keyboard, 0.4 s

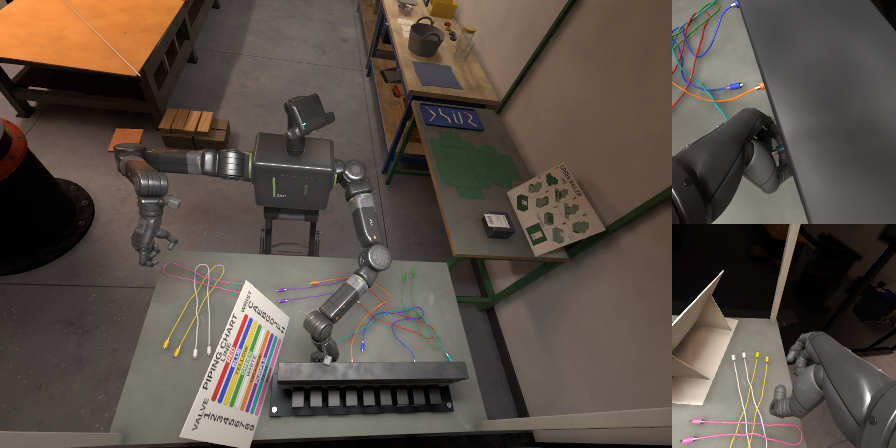R -384 887 442, 31 94 -16, -47 1 -88, 25, tips 16 19 106, 16 74 108, 6 44 74, -10 40 66, -21 39 60. L 115 1161 201, -37 85 -38, -90 -43 -9, 2, tips 17 -35 105, 18 -57 108, 6 -46 62, -10 -44 55, -22 -42 50. Base. Camera 2057, 12 81 57, 99 -15 0

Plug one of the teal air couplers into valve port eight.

L> d2 f1 s2 x1 thumb 1 -4 -2 index 1 2 -2
